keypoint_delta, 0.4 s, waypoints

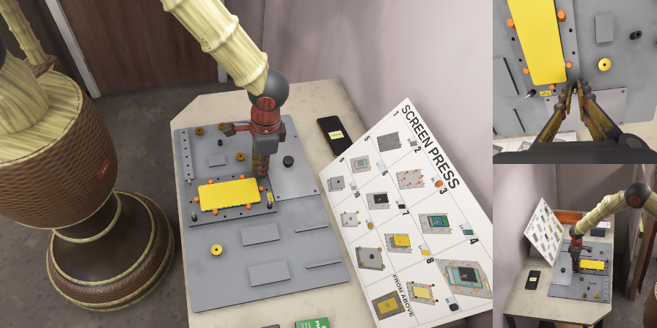R 52 736 500, 0 100 0, -11 0 99, 11. Base. Camera 779, 1 82 58, 100 -2 0

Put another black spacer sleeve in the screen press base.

R500500500502500485498500515 B500500500
